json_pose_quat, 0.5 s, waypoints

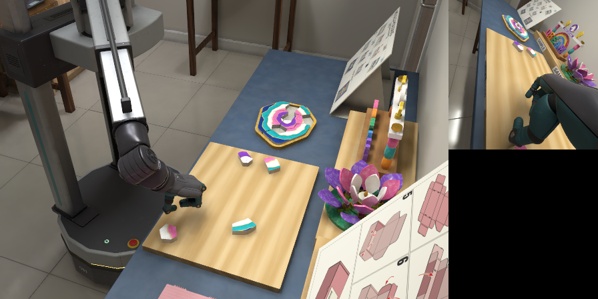R 624 -334 850, -1 0 -100, 44 90 0, 24, tips 17 18 106, 17 78 105, 6 36 86, -8 31 78, -18 32 70. Base. Camera 1160 -957 1682, -44 65 -62, 83 56 0
{"arm": {"position": [0.624, -0.334, 0.850], "rotation": [0.003, -0.224, -0.974, 0.002], "gripper": 0.024, "thumb": [0.017, 0.018, 0.106], "index": [0.017, 0.078, 0.105], "middle": [0.006, 0.036, 0.086], "ring": [-0.008, 0.031, 0.078], "little": [-0.018, 0.032, 0.070]}, "base": [0.000, 0.000, 0.000]}

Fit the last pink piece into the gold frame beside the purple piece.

{"arm": {"position": [0.627, -0.413, 0.842], "rotation": [0.001, -0.355, -0.935, -0.001], "ring": [-0.008, 0.031, 0.077]}}
